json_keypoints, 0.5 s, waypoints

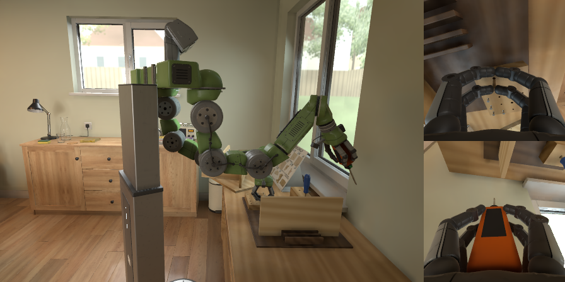R 589 -420 1102, 53 -19 -83, 34 94 1, 29, tips 19 -22 145, 18 23 144, -18 26 146, -18 -25 146. L 499 -67 795, 2 2 -100, -72 70 0, 0, tips 18 8 130, 18 -6 130, -18 -8 131, -18 8 131. Base. Camera -334 -966 1362, 49 85 -20, 87 -50 1
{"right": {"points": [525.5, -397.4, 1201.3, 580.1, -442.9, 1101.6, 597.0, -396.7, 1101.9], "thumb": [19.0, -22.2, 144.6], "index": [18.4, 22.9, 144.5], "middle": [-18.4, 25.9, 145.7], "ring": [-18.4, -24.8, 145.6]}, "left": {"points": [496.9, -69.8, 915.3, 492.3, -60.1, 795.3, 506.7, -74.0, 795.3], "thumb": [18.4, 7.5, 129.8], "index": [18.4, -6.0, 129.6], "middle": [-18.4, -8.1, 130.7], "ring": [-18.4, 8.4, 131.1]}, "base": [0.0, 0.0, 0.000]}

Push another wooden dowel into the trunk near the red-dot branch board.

{"right": {"points": [526.0, -398.3, 1202.2, 582.4, -436.9, 1102.1, 594.4, -404.1, 1102.3], "thumb": [18.6, 12.5, 126.4], "index": [21.4, -26.1, 110.5], "middle": [-16.4, -24.6, 115.7], "ring": [-16.4, 25.2, 113.5]}, "left": {"points": [496.2, -70.1, 966.9, 492.6, -59.8, 847.0, 506.9, -73.9, 847.0], "thumb": [18.4, 6.4, 129.1], "index": [18.4, -3.9, 128.5], "middle": [-18.4, -3.8, 128.5], "ring": [-18.4, 4.0, 128.4]}, "base": [0.3, -1.0, 0.001]}
